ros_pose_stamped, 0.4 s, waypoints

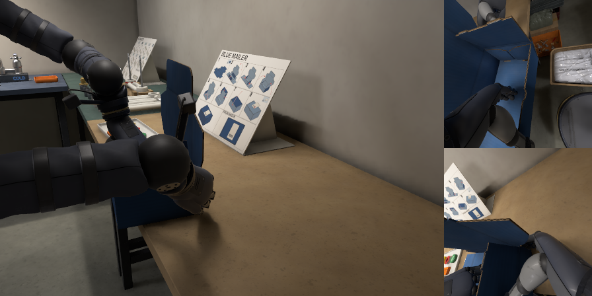R 446 -313 879, -11 91 -41, 88 -10 -47, 96, tips 15 -30 115, 23 106 124, 4 101 127, -12 104 123, -28 104 102. L 367 -151 837, -22 30 -93, -56 74 37, 96, tips 14 10 123, 21 -106 124, 4 -99 126, -13 -107 122, -28 -104 102. Base. Camera 248 -892 1170, 43 84 -34, 89 -45 1
right_pose: {position: {x: 0.4461, y: -0.3125, z: 0.8794}, orientation: {x: -0.703, y: -0.458, z: -0.238, w: 0.490}}
right_gripper: {position: 0.0960}
right_thumb: {thumb_x: 0.0154, thumb_y: -0.0300, thumb_z: 0.1147}
right_index: {index_x: 0.0230, index_y: 0.1058, index_z: 0.1243}
right_middle: {middle_x: 0.0043, middle_y: 0.1007, middle_z: 0.1270}
right_ring: {ring_x: -0.0117, ring_y: 0.1043, ring_z: 0.1225}
right_little: {little_x: -0.0281, little_y: 0.1042, little_z: 0.1023}
left_pose: {position: {x: 0.3668, y: -0.1510, z: 0.8368}, orientation: {x: 0.311, y: -0.931, z: -0.180, w: 0.059}}
left_gripper: {position: 0.0960}
left_thumb: {thumb_x: 0.0145, thumb_y: 0.0099, thumb_z: 0.1228}
left_index: {index_x: 0.0207, index_y: -0.1056, index_z: 0.1240}
left_middle: {middle_x: 0.0042, middle_y: -0.0992, middle_z: 0.1260}
left_ring: {ring_x: -0.0126, ring_y: -0.1070, ring_z: 0.1219}
left_little: {little_x: -0.0284, little_y: -0.1042, little_z: 0.1020}
base: {forward: 0.0000, left: 0.0000, turn_left: 0.000}

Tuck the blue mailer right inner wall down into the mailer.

right_pose: {position: {x: 0.4429, y: -0.2996, z: 0.8707}, orientation: {x: -0.742, y: -0.436, z: -0.319, w: 0.396}}
right_thumb: {thumb_x: 0.0168, thumb_y: -0.0298, thumb_z: 0.1149}
right_index: {index_x: 0.0231, index_y: 0.1051, index_z: 0.1246}
right_middle: {middle_x: 0.0041, middle_y: 0.1090, middle_z: 0.1243}
right_ring: {ring_x: -0.0131, ring_y: 0.1087, ring_z: 0.1204}
right_little: {little_x: -0.0285, little_y: 0.1041, little_z: 0.1016}
left_pose: {position: {x: 0.3635, y: -0.1482, z: 0.8265}, orientation: {x: 0.345, y: -0.913, z: -0.205, w: 0.076}}
left_gripper: {position: 0.0954}
left_thumb: {thumb_x: 0.0146, thumb_y: 0.0096, thumb_z: 0.1232}
left_index: {index_x: 0.0206, index_y: -0.1056, index_z: 0.1237}
left_middle: {middle_x: 0.0033, middle_y: -0.1130, middle_z: 0.1255}
left_ring: {ring_x: -0.0125, ring_y: -0.1063, ring_z: 0.1220}
left_little: {little_x: -0.0285, little_y: -0.1042, little_z: 0.1020}
base: {forward: -0.0005, left: 0.0000, turn_left: 0.001}
